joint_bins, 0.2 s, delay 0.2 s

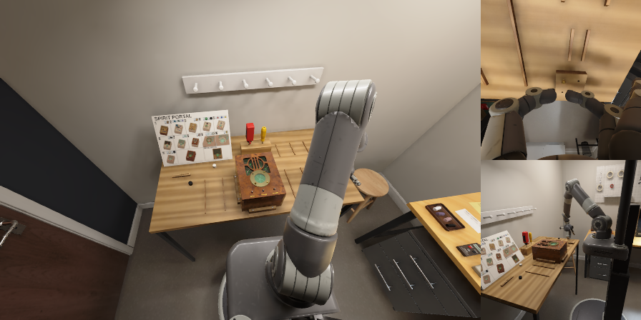R joints 19 41 -29 104 4 51 19, 432 -367 67, -13 -4 -99, 6 -100 3, 14, tips 0 -20 158, 30 124 157, 0 18 160, -30 123 159. Torso joints 858. Base. Head -5 50. Camera 16 149 823, 63 -6 -77, -9 -100 0

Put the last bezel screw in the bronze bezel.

129 129 129 128 129 127 128 24 128 128 128 128 128 128 128 128 128 128 128 128 128 128 128 128 128 128
